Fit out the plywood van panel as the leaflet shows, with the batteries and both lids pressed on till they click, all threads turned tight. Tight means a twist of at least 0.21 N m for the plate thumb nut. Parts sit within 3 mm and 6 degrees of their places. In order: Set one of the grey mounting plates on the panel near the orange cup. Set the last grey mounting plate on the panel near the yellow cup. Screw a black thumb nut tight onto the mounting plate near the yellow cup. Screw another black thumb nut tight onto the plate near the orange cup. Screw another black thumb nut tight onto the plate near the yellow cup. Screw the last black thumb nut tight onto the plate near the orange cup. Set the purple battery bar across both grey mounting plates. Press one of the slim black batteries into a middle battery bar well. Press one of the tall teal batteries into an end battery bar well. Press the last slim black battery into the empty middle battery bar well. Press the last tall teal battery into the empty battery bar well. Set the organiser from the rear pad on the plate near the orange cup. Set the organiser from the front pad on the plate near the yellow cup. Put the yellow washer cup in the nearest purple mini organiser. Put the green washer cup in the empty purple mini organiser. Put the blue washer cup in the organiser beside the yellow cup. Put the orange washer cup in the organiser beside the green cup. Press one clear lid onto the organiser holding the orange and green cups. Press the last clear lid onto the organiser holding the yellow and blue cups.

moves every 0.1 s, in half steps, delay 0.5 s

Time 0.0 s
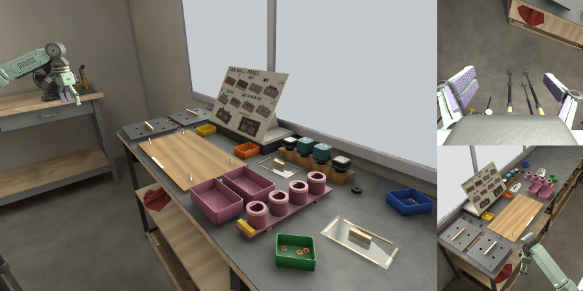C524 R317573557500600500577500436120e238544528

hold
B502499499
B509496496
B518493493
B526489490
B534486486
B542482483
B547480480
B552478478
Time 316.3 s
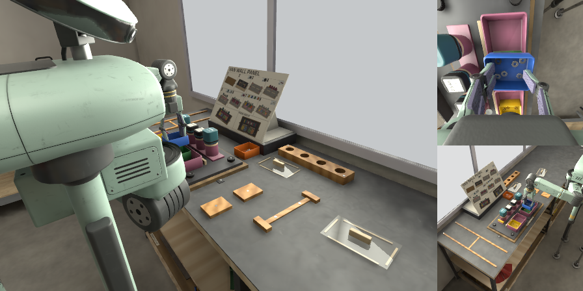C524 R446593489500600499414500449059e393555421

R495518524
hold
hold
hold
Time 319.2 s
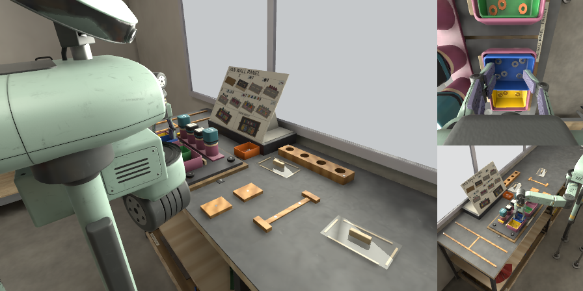C524 R433607512500600500416500446059e398563430

hold
hold
R500500500500500500490
R500500500500500500490
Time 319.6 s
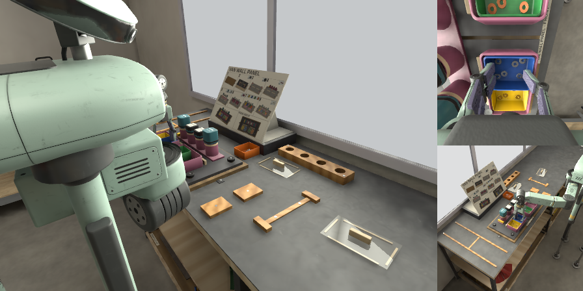C524 R433610512500600500416500446059e398564430

R500500500500500500490
R500500500500500500490
hold
hold
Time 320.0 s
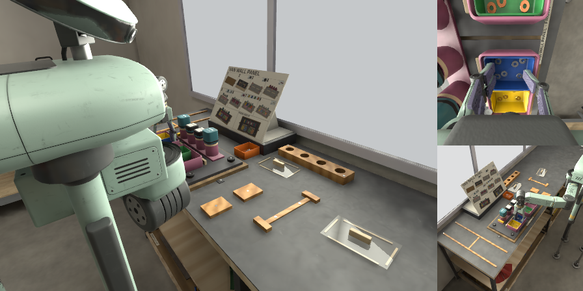C524 R433610512500600500416500446059e398564430

hold
hold
R500468500
R504434500500500500495
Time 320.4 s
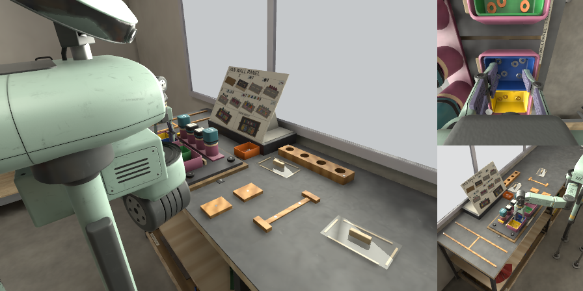C524 R433610512500600500416500446044e398564430

R526410504
R549406507
R575408512500498500500
R589424510
R603456508500498500500
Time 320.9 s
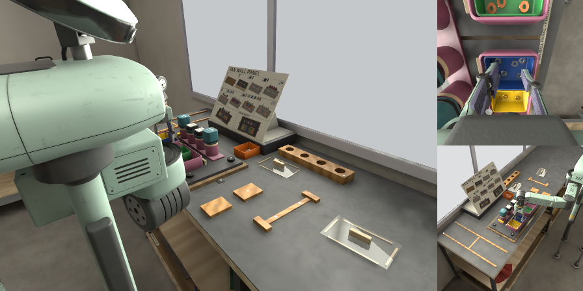C524 R433606512500600500416500446045e399561430

R617482504500498500500
R624498499500498500500
R621502494500498500500
R618510486500498500500
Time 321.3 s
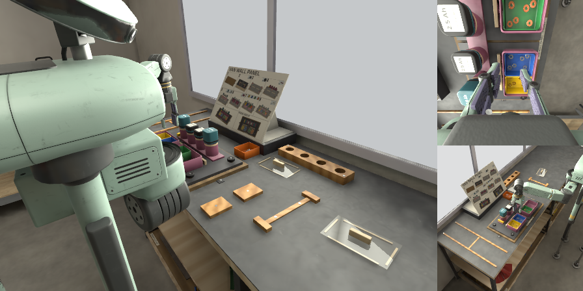C524 R448584514500600500416500445040e411551436

R618520482
R612538476500498500500
R606554472
R596560470501498497500
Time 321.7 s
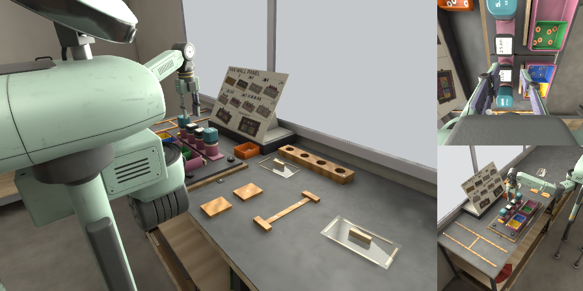C524 R474582514500600500417500444040e425549444

R591562468
R577558471e529532518
R563550475500498500500
R548540480
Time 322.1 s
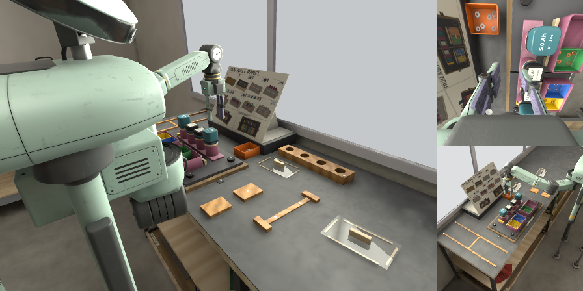C524 R496588511499600500418499443040e436551449

R532532484
R514518492
hold
R500498500
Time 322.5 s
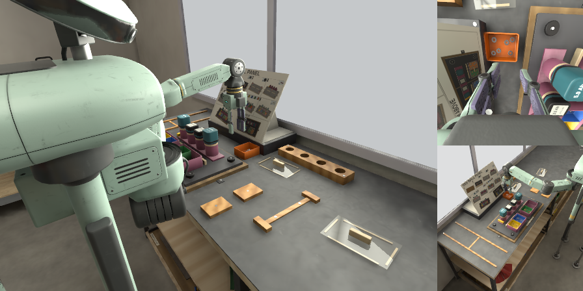C524 R514601504500600500419500442040e443557453

hold
hold
R500500500
R499514498500502500500
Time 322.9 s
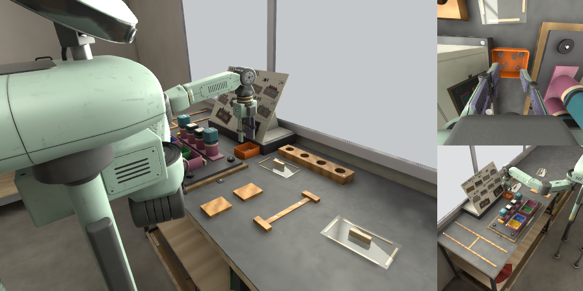C524 R520607502499600500419500441040e445559453

R500538496500506500500
R500552496500508500500
R501550497
R499536498500500500521
hold
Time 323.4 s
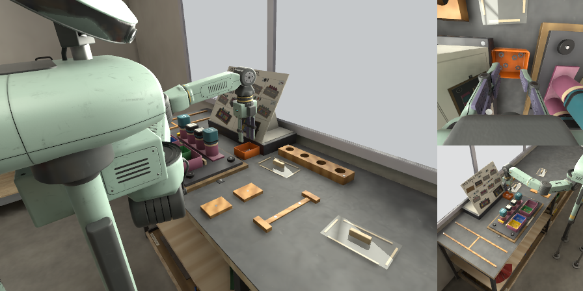C524 R520608501500600500419500442040e445559454

hold
R500500500
hold
hold
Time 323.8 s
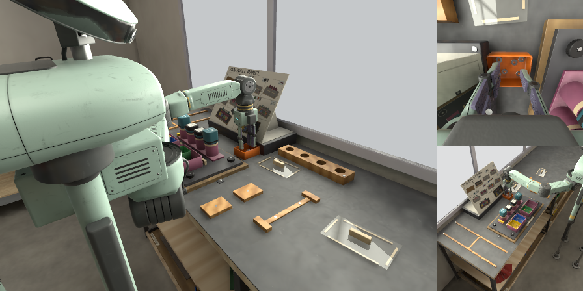C524 R520617501500600500417500445040e443564454

hold
hold
R500466500
R501432497
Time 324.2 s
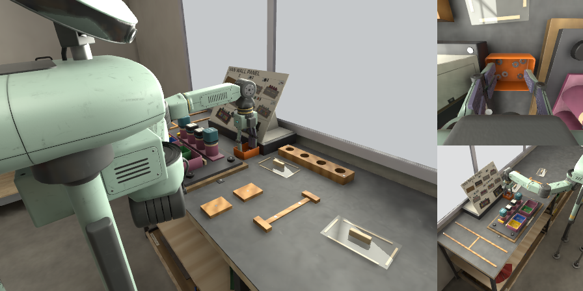C524 R520618501500600500417500444059e443564454

R498408479
R491404454
R482422423
R471444397
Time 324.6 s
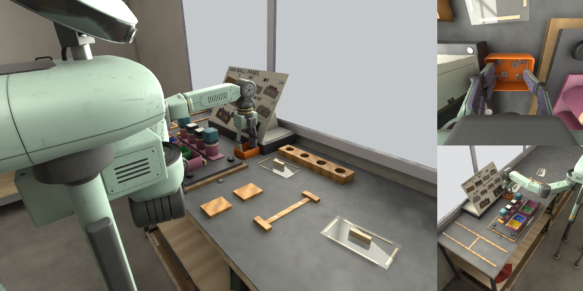C524 R520618501500600500417500444059e443563454

R457462388
R442472390e420484465
R422476403e410494458
R404480423
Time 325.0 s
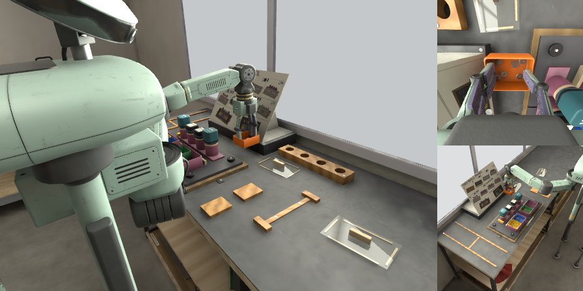C524 R519598494500600501417500444059e440552450

R388486452
R377494481
R375510508
R382522524e422518433
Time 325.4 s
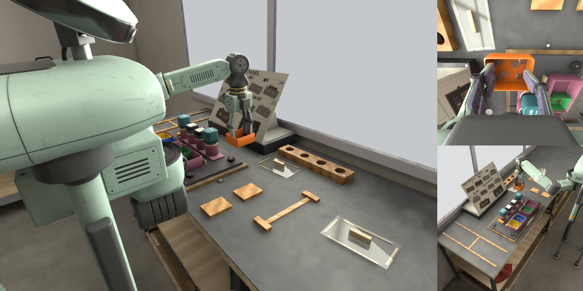C524 R509590470500600502417501445059e422548442

R399530532e440510441
R418532533498500501500
R441534530
R459530522
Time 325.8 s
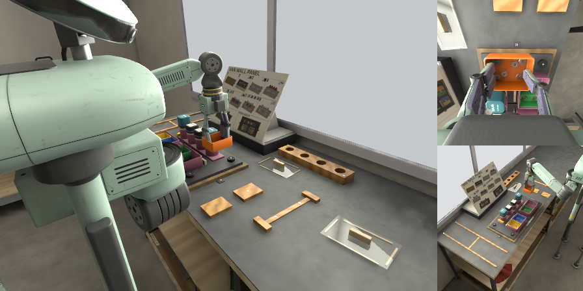C524 R485588462500600501417501444059e401552428

R481516510
hold
R500500500
R500500500
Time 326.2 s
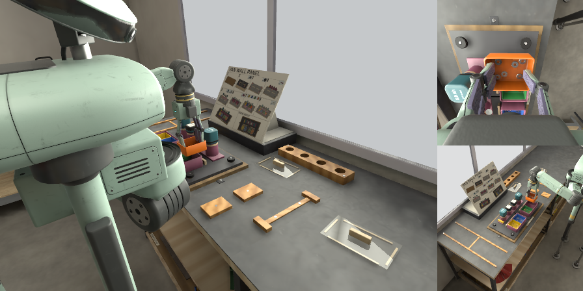C524 R463595469501600500417500444059e391556419

hold
R500504500
R501508502502502499500
R501510502
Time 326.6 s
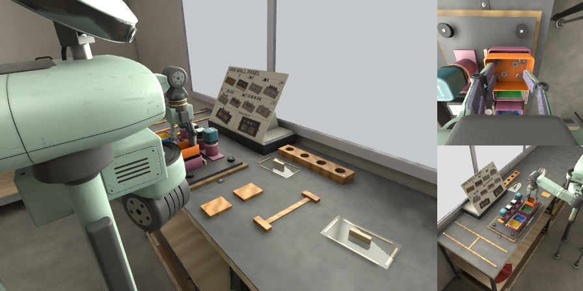C524 R460597470500600500417500444059e390558418

R500512500
R501512497
R500510500
R500510500
R500510500
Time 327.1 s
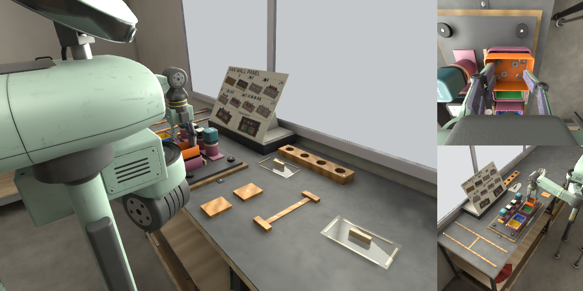C524 R460599470500600501416501445059e389558418

R500510500
R500510500
R500510500
R500510500
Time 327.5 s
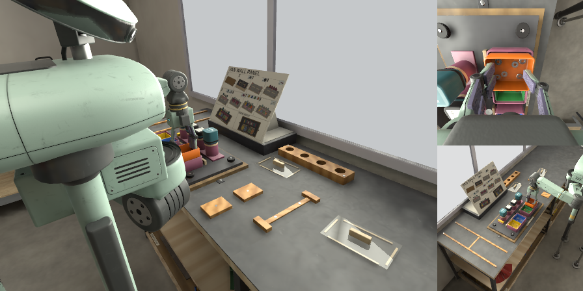C524 R461601470500600501416501445059e389560418

R500510500
R500512500
R500512500
R500510500
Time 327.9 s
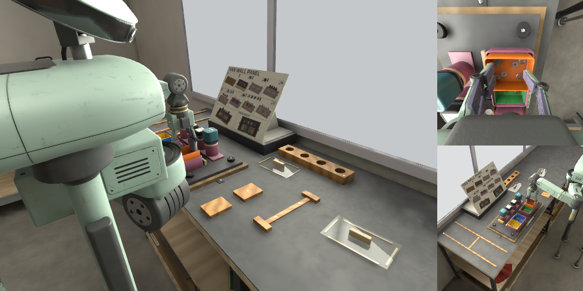C524 R461603470500600501416501445059e389561418

R500510500
R500510500
R500510500
R500510500
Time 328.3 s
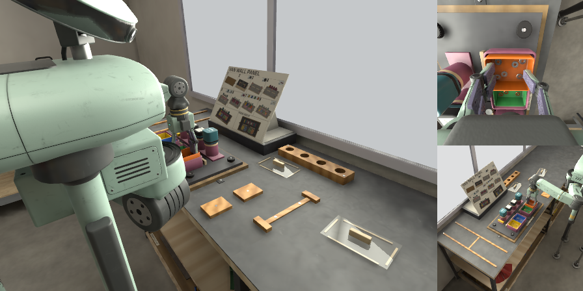C524 R461606470500600501416501445059e388562418

R500510500
R500510500
R500506500
hold
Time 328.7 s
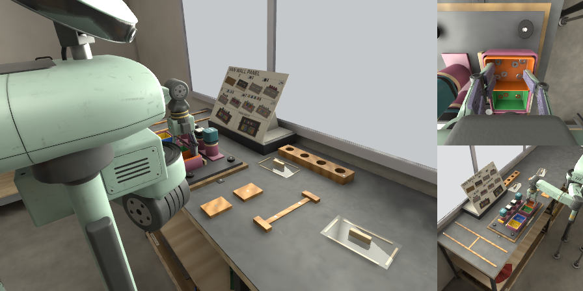C524 R461608470500600501416501445059e388563418

R500500500
hold
hold
hold
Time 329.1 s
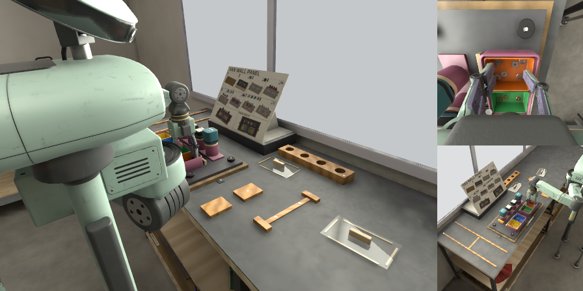C524 R461610470500600501416501445059e388564418

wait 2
R500500500500500500490
R500500500500500500490
R500500500500500500490
R498500501500500500489
hold
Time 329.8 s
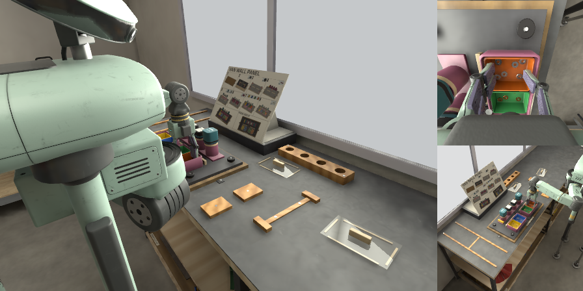C524 R461610470500600501416501445059e388564418

R500500500
hold
hold
R500466500
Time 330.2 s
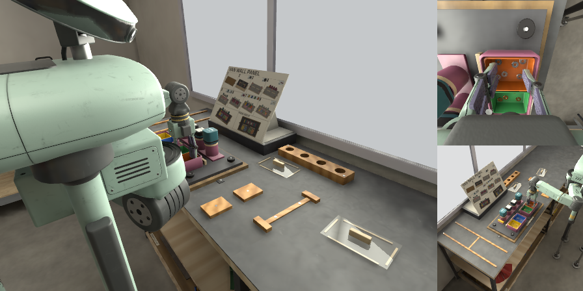C524 R460610470500600501416501445046e388564418

R507434495500504500496
R528426475500522500500
R555438455500540500500
R574460440501552502500
R582484432501558502500
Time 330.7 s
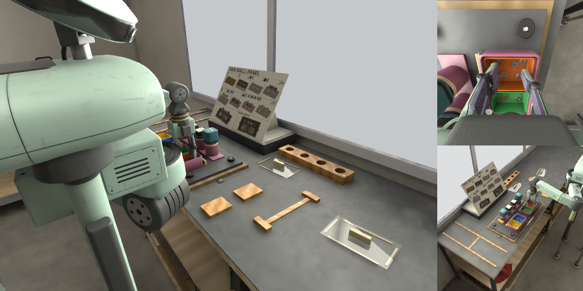C524 R460608470500600501416501445044e388562418

R581500430498560501500
R579508431498560501500
R581510430498562501500
R584508432499562498500
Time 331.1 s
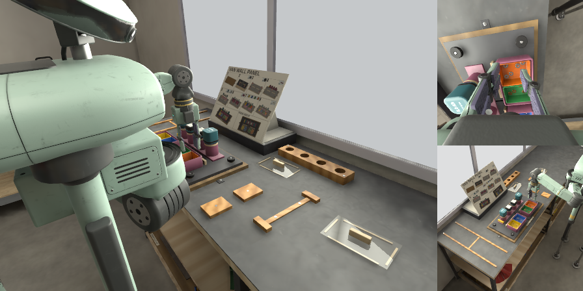C524 R471594462500600501405501468040e393556421

R582508432499560498500e572506556
R582508432498560501500
R580508433498558501500
R583508430499560498500
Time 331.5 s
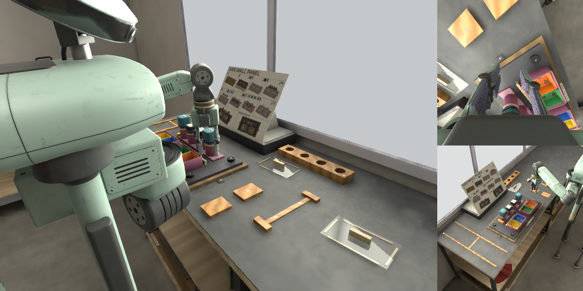C524 R489595446499600501401499514040e403555432

R583508430499562498500
R582510432497560499500
R582514432497558499500
R582516432500560500500
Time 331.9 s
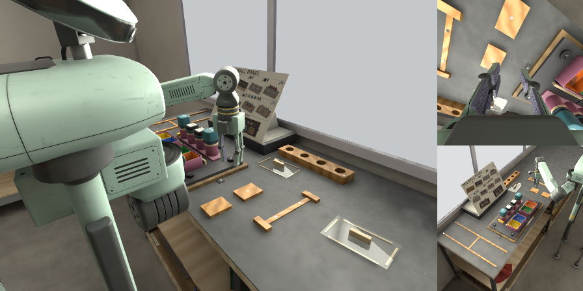C524 R507597432499600501417499556040e420555444

R582516432500562500500
R582516432499560498500
R582516432499558498500e618516497
R581516430499560498500
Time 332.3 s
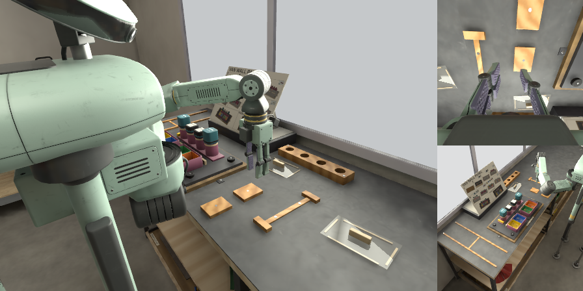C524 R525599417500600500451499587040e444554452

R583516430497560499500
R582514432499558498500
R581514435499560498500
R581516435499560498500
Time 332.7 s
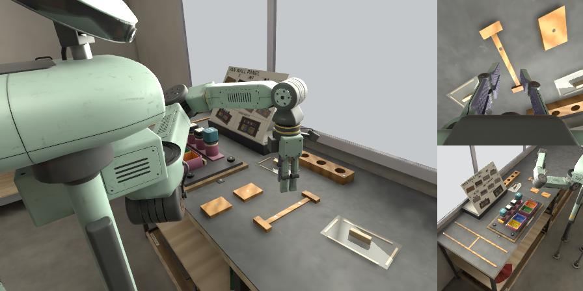C524 R543602402499600501495499600040e471555453

R575516437499554498500
R568514445499548498500
R554510458499538498500
R539508470499528498500
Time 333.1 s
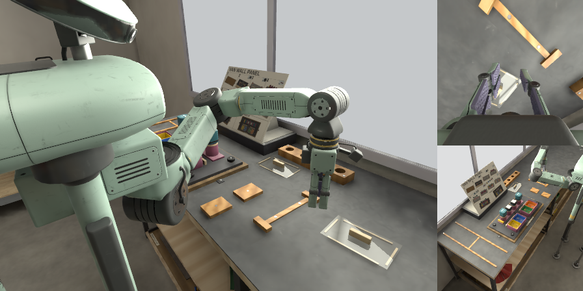C524 R562606387499600500540500592040e496558447

R520504487499514498500
hold
hold
hold
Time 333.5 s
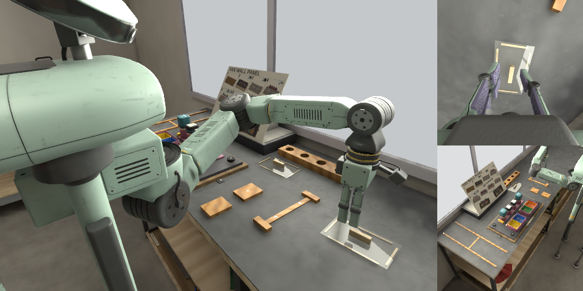C524 R576609375499600500571501571040e514561438

R499526503
R499552503
R499556503
R500546500
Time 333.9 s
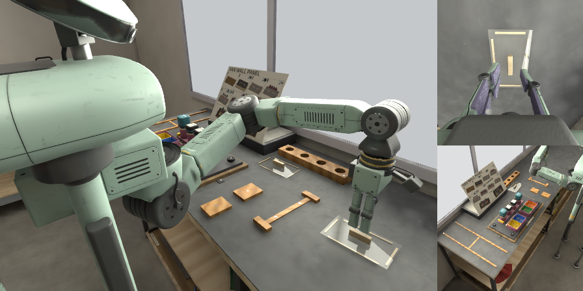C524 R579609373500600500575500566040e516562436

R500528500
R500508500
hold
R500500500500502500460
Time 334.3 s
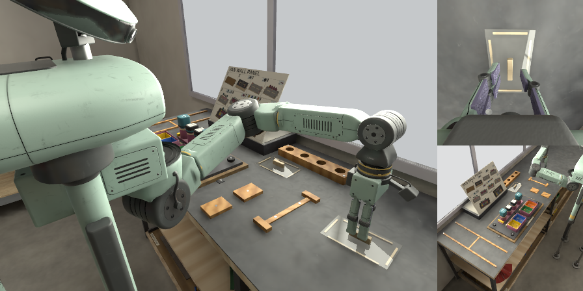C524 R579618373500600500575500566040e516566437

R500500500
R500500500500500500500
hold
hold
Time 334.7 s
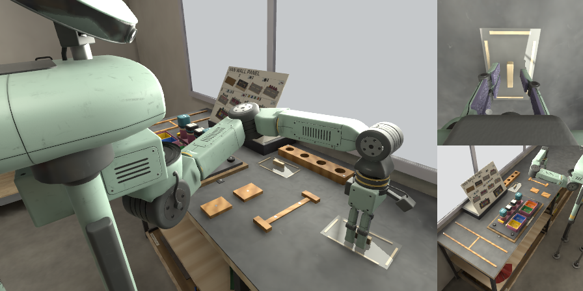C524 R579621373500600500575500566040e516567438

hold
hold
hold
hold
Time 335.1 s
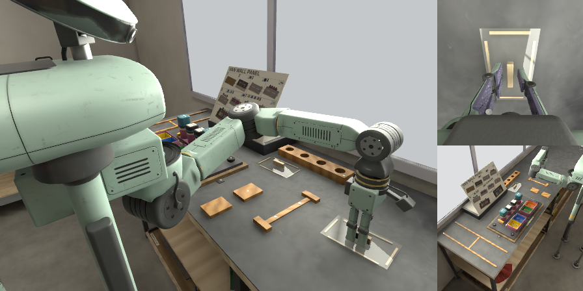C524 R579621373500600500575500566022e516568438

hold
hold
hold
R500466500
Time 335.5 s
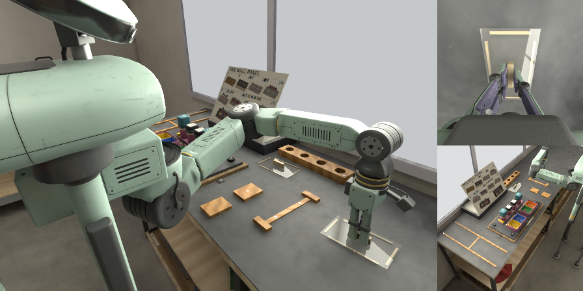C524 R579621373500600500575500566011e516568438

R497432503e497474497
R478414520
R454416539
R430436560500502500500e420466543
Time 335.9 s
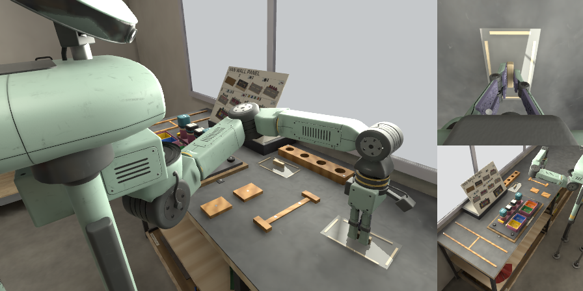C524 R579621373500600500575500566011e516568438

R413462576501504502500e391462551
R404478585501504502500e379478552
R402482586
R402484586499504503500e366494538
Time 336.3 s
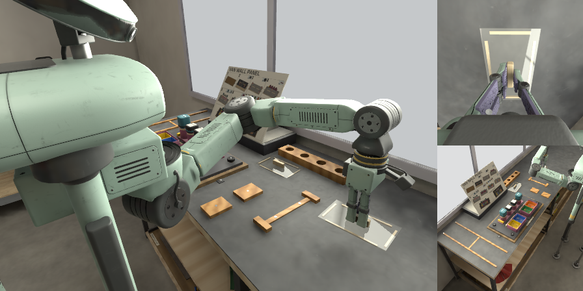C524 R574605378500600500575500566011e510561440

R404486585e362484522
R403486583501504502500e361492511
R404486585e358494500
R402484587501502502500e357494487
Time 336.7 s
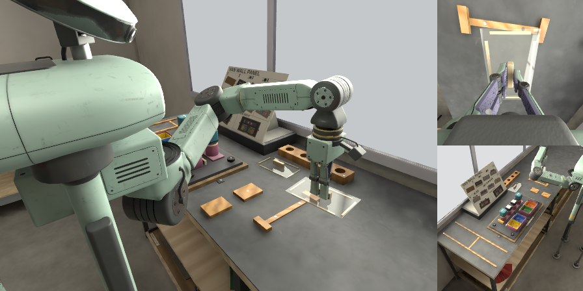C524 R554598395501600500577499564011e485557451

R402484586501504502500e365492473
R401488584e365486458
R403492583501502502500e376498455
R404494585501504502500e386500447
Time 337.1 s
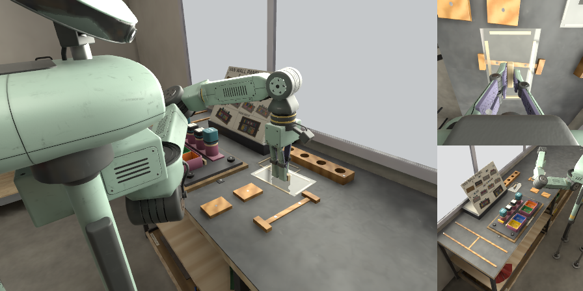C524 R532595413501600500579499562011e454555453

R404494587e399498441
R401494588501502502500e406490433
R404496585501504502500e422498440
R402504586e433496440
